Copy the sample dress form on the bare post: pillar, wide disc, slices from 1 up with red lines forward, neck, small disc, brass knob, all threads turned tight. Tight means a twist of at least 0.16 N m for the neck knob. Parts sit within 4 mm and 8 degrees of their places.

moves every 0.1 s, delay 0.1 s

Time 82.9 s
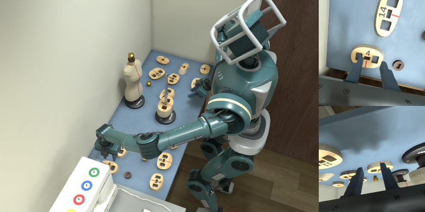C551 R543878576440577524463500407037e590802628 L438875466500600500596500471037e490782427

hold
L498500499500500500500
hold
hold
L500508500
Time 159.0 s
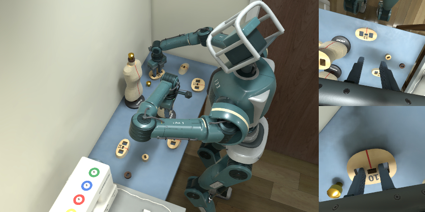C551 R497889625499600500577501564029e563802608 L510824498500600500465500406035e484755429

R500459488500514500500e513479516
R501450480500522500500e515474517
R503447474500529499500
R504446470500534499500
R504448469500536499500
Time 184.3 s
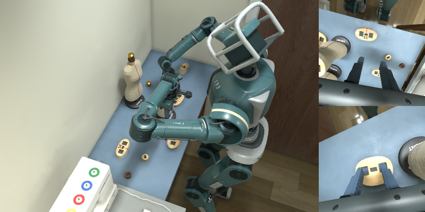C551 R525879574534591478446499416038e566792614 L510824498500600500465500406035e484755429

R499523500
R500519500
R500514500
R500509500
hold
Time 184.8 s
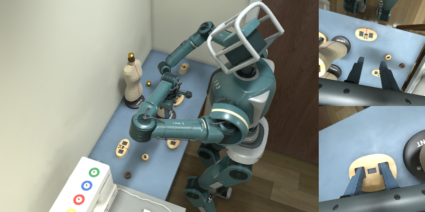C551 R525889574534591477446499416038e564797611 L510824498500600500465500406035e484755429

R500501500500500500462
hold
hold
hold
R500499500
R500494500
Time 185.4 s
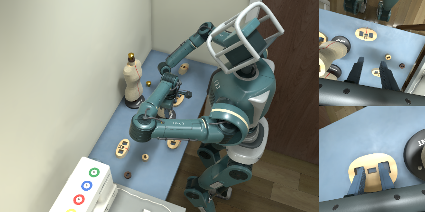C551 R525889574534591477446499416029e564798611 L510824498500600500465500406035e484755429

R499486501 L500500500500500500503
R496474505 L498498501502498498500
R493463511 L495495502503496496500
R488455515 L491490504506491491500
R484451518499498501500e504475508 L488487506509488487500
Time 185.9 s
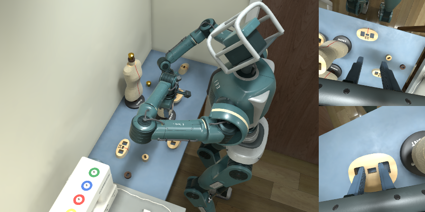C551 R524880576533592478446499416029e566793614 L509823498503600503467503406038e484756427

R482450517495495506500e508475509 L485485506510485483500
R479450514491493512500 L485483507511483481500
R478450510489492515500 L486483507510483479500
R475450504488492518500 L486484507509483478500
R473450497488492520500 L486485507508484478500
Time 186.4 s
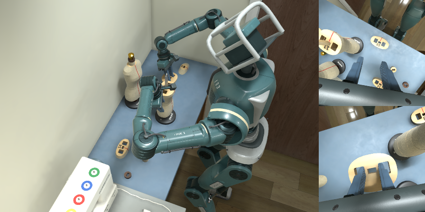C551 R514853584522593470455483413029e572782618 L502815502529593524498525403038e486762414

R473451491488491521500 L486485507507485477500
R473453484489491523500e510490504 L487485506506486476500
R474456477490491524500e508492503 L487486506505486475500
R476458471491491525500e509495503 L488486506505487474500
R478460467492491526500e507499502 L488485506504489474500
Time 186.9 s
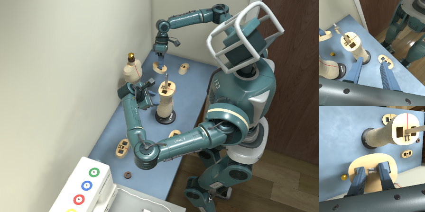C551 R500828578492588454482453414029e578776621 L495808505555571545536529411038e488770409

R480463463493492527500e507500502 L488485506504490473500
R482464460494493527500e504500501 L487484506503491473500
R484466458495494528500e504501501 L487485506502493472500
R486467456497495528500 L487484506502495472500
R488468454498496527500 L487485507502496471500
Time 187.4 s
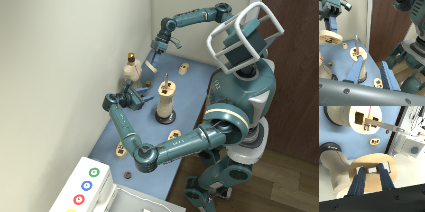C551 R490809559460571442520445419029e580776622 L488799508572536559561509421038e487778411

R490469453499496527500 L486484506503497472500
R492470452500497526500 L485483506503498471500e497514515
R495471453500499524500 L484482506503499472500
R497474458500499520500 L483481507505501475500
R498479465501499516500 L484481507508501479500
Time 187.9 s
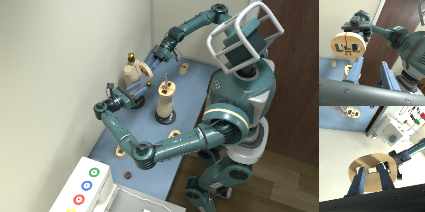C551 R485793535435546439547461421029e574776620 L481791511577494564561480424038e486786419

R499484472501500513500 L487486506508500485500
R500488478501501510500 L491491503507500491500
R499493485500501507500 L496495501
R499498491500500505500e494505497
R499500496500500503500
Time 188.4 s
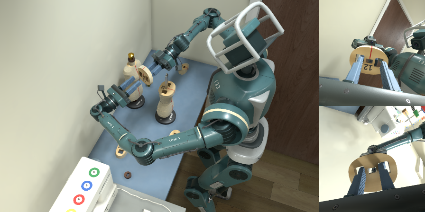C551 R485785521427532440554473420029e565780616 L475784514574469560555475420038e485791426

hold
hold
hold
L501500501
L503500502
L505500503
